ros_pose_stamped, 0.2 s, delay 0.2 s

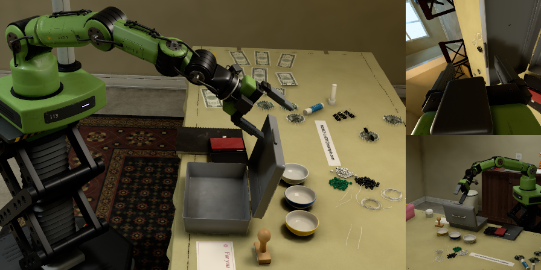R 691 269 265, 58 57 -59, -42 -42 -81, 94. Camera 1423 -697 926, -61 61 -51, 69 72 3
pose: {position: {x: 0.6905, y: 0.2689, z: 0.2648}, orientation: {x: -0.823, y: 0.343, z: -0.176, w: 0.418}}
gripper: {position: 0.0940}

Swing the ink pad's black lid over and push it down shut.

pose: {position: {x: 0.6643, y: 0.2535, z: 0.2612}, orientation: {x: -0.848, y: 0.289, z: -0.173, w: 0.409}}
